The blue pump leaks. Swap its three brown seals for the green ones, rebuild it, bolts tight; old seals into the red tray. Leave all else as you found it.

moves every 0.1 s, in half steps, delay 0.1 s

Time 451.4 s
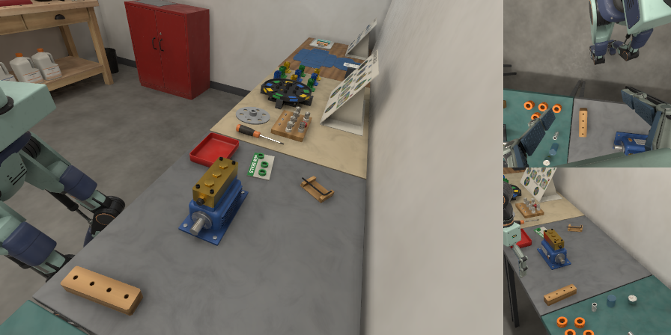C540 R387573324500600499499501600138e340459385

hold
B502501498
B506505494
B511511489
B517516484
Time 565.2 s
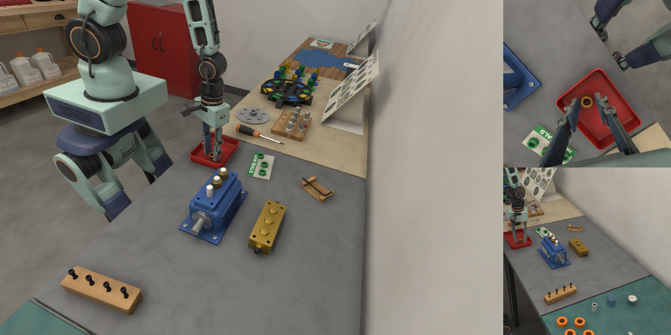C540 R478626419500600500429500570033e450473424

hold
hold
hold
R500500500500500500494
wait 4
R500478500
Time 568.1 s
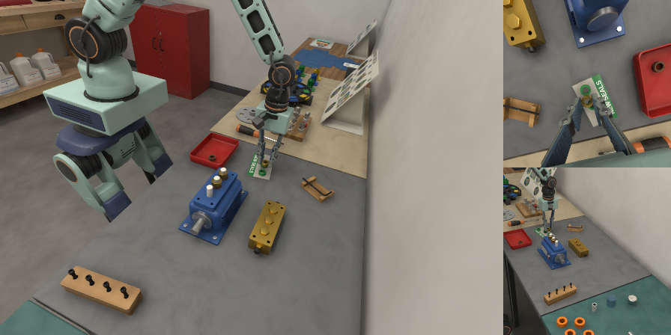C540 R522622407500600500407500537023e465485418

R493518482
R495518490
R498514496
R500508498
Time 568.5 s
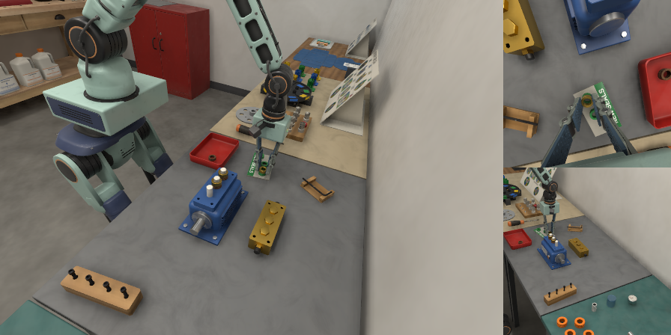C540 R521626404500600500407500537023e466487415

hold
hold
R500502500
R500500500500500500513
hold
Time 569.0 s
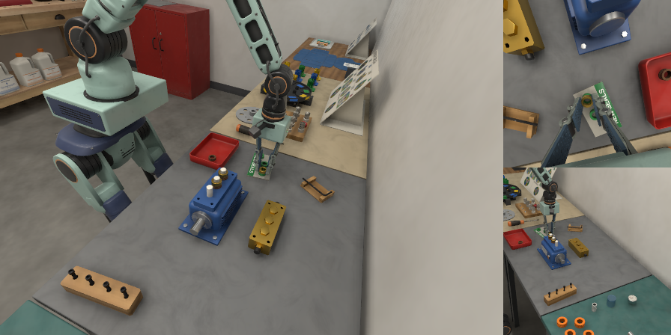C540 R521626404500600500407500537023e466488415

hold
R500498500
hold
R500504500
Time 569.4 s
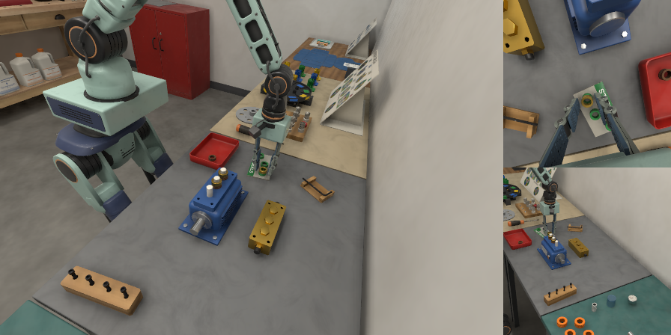C540 R521626404500600500407500537036e466488415

R500510500
R500514500
R498512500
hold
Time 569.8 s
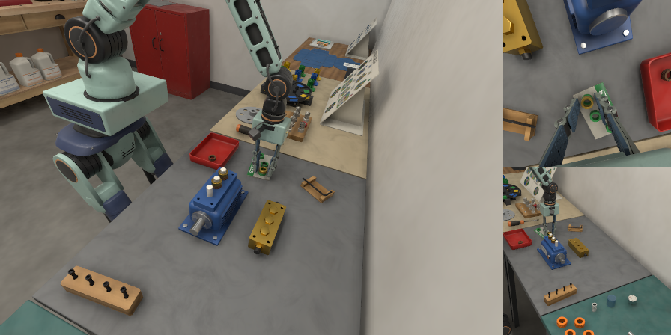C540 R521627404500600500407500537037e467489415

R500502500
R500500500500500500482
hold
R500500500
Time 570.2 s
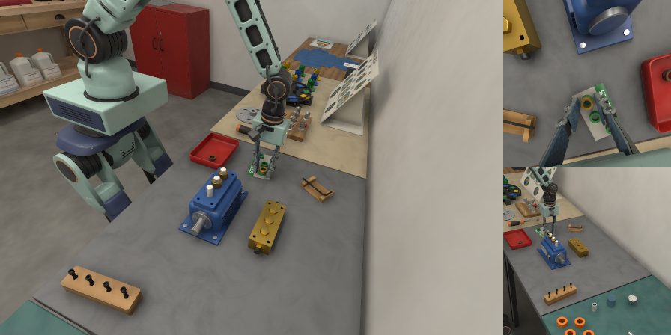C540 R521628404500600500407500537030e467489415

hold
hold
R500500498500500500493
R500500498500500500504
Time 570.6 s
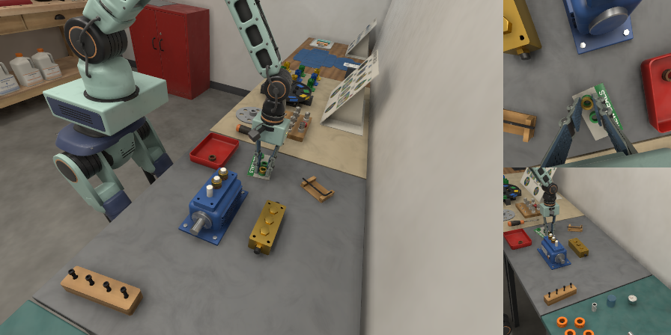C540 R521628404500600500407500537025e467489415

R500500500
hold
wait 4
R500484500
R500466498
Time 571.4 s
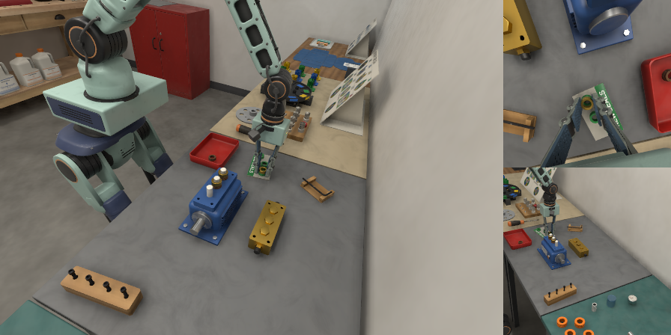C540 R520628404500600500407500537025e467489415

R493454492
R487452485
R478446472
R471440460
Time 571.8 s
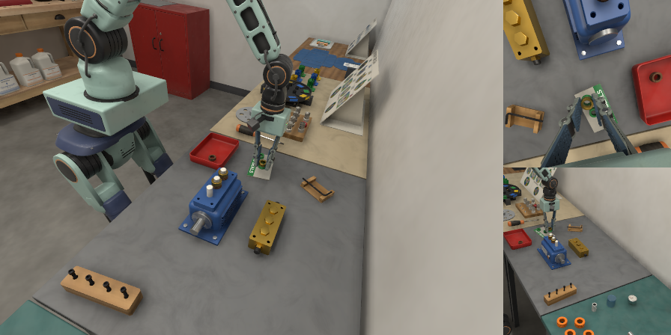C540 R519618401500600500407500538025e462484415

R462432451e448460496
R458428443
R451430437
R449436432
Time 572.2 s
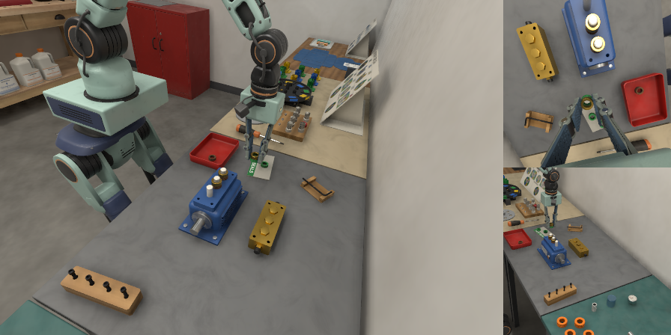C540 R510603390500600500407500537025e450475413

R442452426
R440470422
R438484416
R438494418
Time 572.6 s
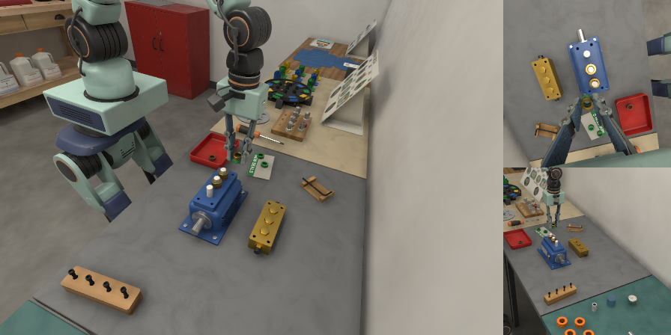C540 R499594375500600501407500537025e439469410

R444502426
R451506435
R467512454498500500500
R478514472
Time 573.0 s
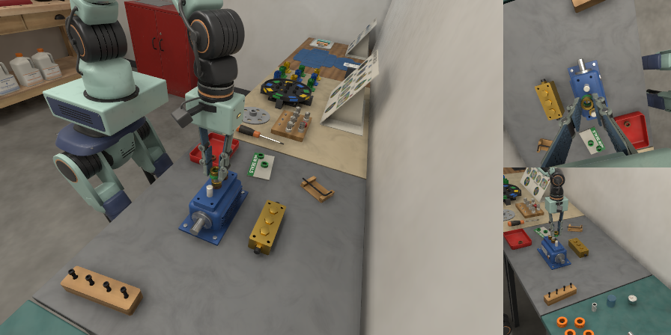C540 R485594358500600501407500537025e434469404

R491510489
R498504496
hold
hold
R500502500
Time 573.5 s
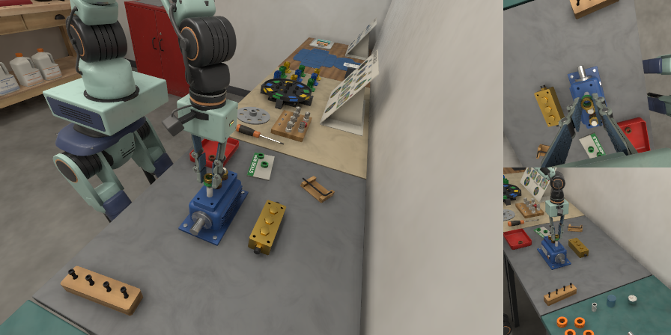C540 R483596355500600500407500537025e434470402

R502506498
R500514498
R500520500
R500524500
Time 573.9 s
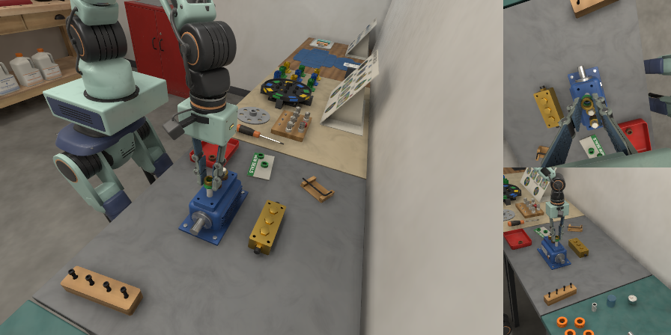C540 R483598355500600500407500537025e435470401

R500528500
R500532500
R500530498
R500518500
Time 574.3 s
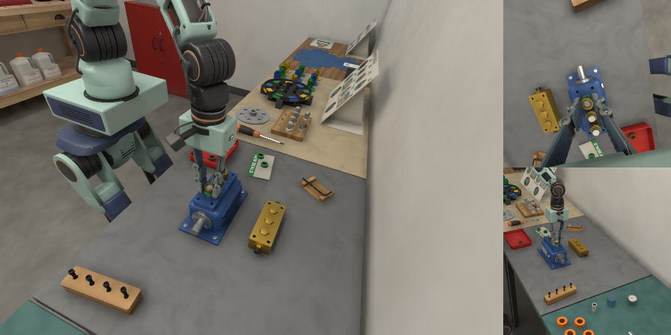C540 R484604355500600500407500537024e438472399

R500506500
hold
hold
R500500500500500500514
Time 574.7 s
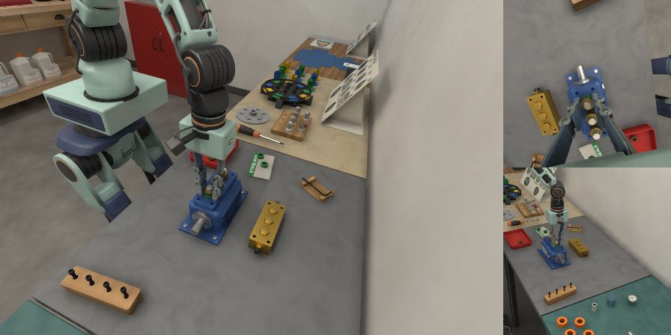C540 R484606355500600500407500537024e439473398

hold
hold
hold
R502500506
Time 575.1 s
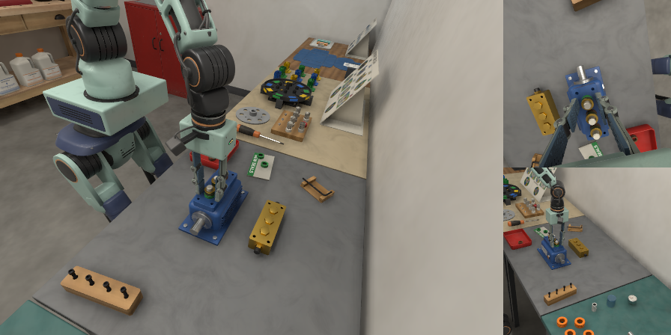C540 R484606355500600500407500537038e439473398

R507500520
R510500529
R512500533
R512500527500512500500
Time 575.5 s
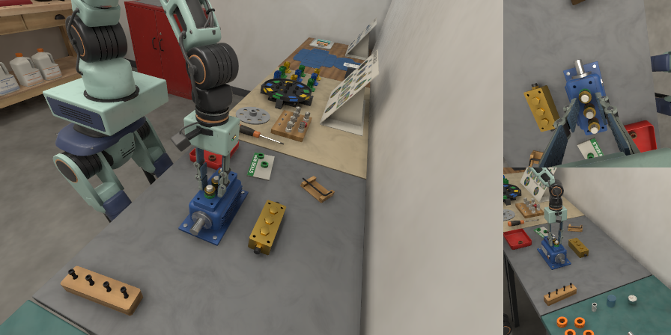C540 R485606359500600500407500537038e439473400

R507500518500534500500
R503500508500550500500
R502500506500550500500
R502500504500536500480
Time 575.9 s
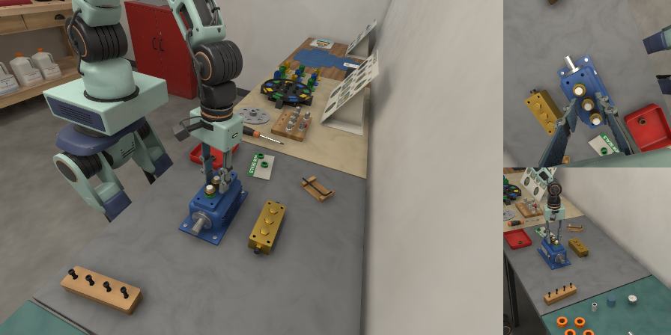C540 R487606363500600499421500561038e440472403

R500500502500516500500
hold
hold
hold
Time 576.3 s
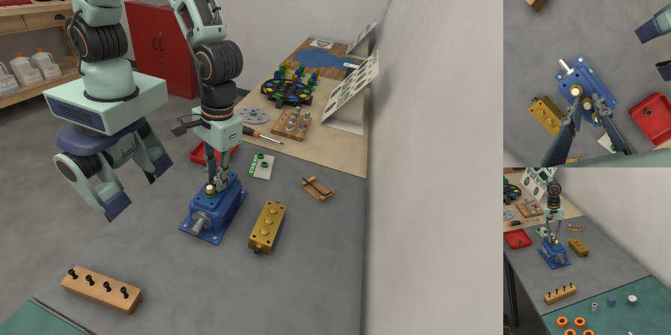C540 R487606363500600500429500570024e441472404

hold
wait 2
R500484500
R500466500
R500454500
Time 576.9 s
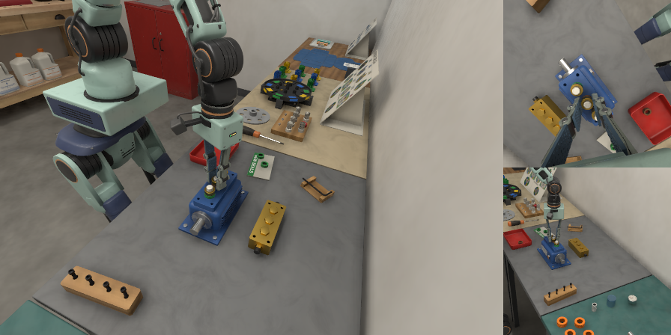C540 R487605363500600500428500570023e440472405

R500454502
R499460514
R496472530
R496484554
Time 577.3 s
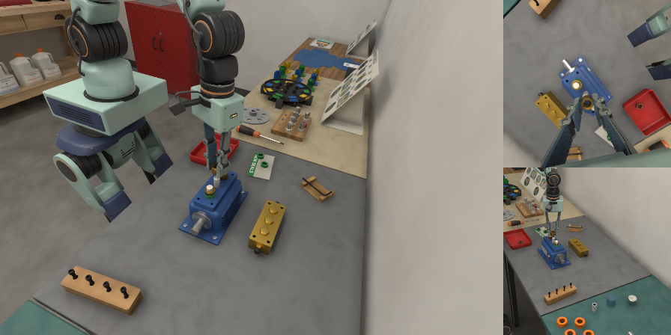C540 R487595364500600500428500570023e435468408

R496496577
R493510593
R491520601
R491532601
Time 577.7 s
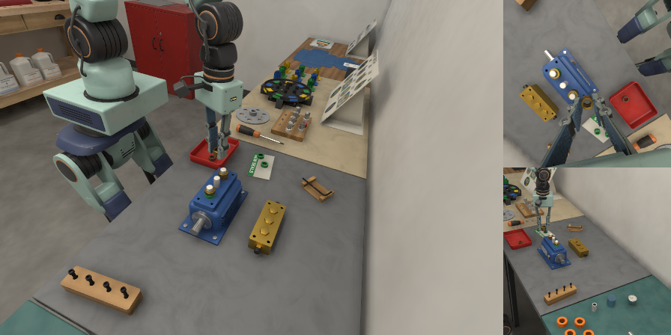C540 R485594383500600499428501570023e430465416

R493544595
R493550593e522504524
R493552595
R493550593
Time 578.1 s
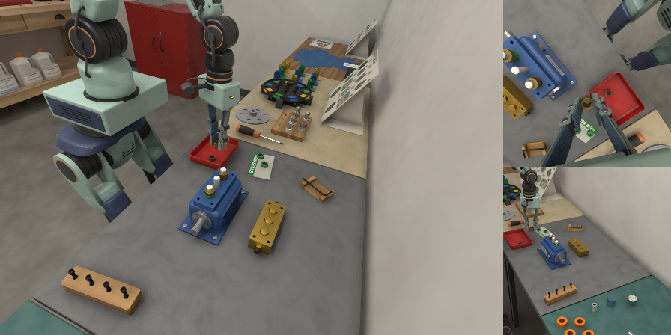C540 R484603402500600499428501570023e432464421

R493550591
R494546583502500500500
R495542569
R495536546
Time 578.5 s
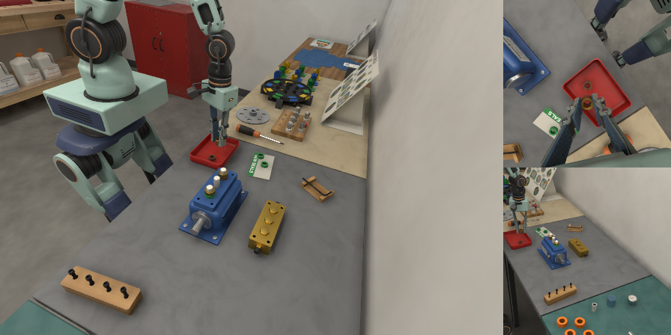C540 R483615423500600499428500570023e440467427

R498528526
R499516512
hold
hold
